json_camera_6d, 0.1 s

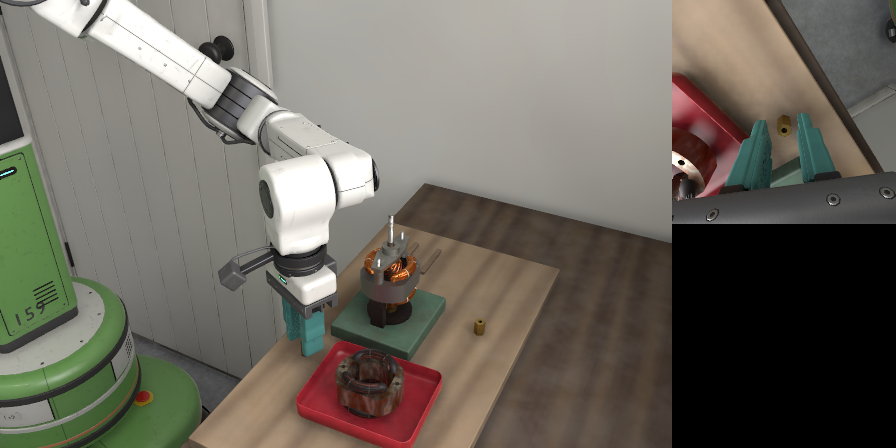R -42 151 928, 3 84 54, -57 -43 70, 28. Camera 677, -3 -84 -54
{"arm": {"position": [-0.042, 0.151, 0.928], "rotation": [-0.818, 0.332, -0.470, -0.574, -0.429, 0.697], "gripper": 0.028}}

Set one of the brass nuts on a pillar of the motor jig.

{"arm": {"position": [-0.041, 0.158, 0.933], "rotation": [-0.819, 0.332, -0.469, -0.574, -0.429, 0.698], "gripper": 0.028}}
